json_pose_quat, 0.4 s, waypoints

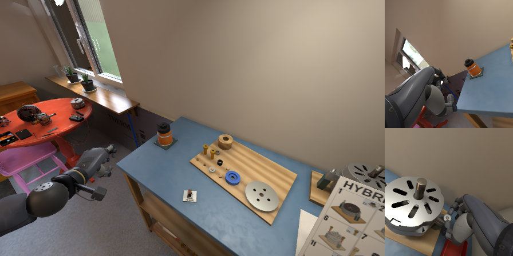R 334 -734 133, 7 11 -99, 76 -65 -2, 6, tips 18 31 107, 18 61 108, 6 45 64, -10 42 57, -22 41 52. L 539 242 177, 56 -12 -82, -80 18 -57, 16, tips 17 -25 106, 17 -68 108, 6 -44 74, -10 -40 66, -22 -39 60. Base. Camera 136 -9 618, 79 -8 -60, -10 -99 0
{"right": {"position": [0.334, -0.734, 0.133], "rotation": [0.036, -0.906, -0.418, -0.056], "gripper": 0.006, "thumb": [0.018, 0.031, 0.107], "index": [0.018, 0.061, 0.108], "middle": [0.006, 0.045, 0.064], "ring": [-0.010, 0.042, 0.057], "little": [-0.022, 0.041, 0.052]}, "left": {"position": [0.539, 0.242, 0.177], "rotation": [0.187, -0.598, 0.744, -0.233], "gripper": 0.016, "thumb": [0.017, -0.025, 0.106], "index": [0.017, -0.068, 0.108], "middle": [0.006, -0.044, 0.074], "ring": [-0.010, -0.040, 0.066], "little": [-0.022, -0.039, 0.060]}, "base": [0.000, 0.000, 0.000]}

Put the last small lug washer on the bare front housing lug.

{"right": {"position": [0.333, -0.734, 0.121], "gripper": 0.000, "thumb": [0.018, 0.033, 0.105], "index": [0.019, 0.057, 0.106], "ring": [-0.011, 0.042, 0.057], "little": [-0.021, 0.041, 0.052]}, "left": {"position": [0.539, 0.244, 0.177], "thumb": [0.017, -0.025, 0.107], "middle": [0.006, -0.044, 0.073], "little": [-0.021, -0.039, 0.060]}, "base": [0.000, 0.000, 0.001]}
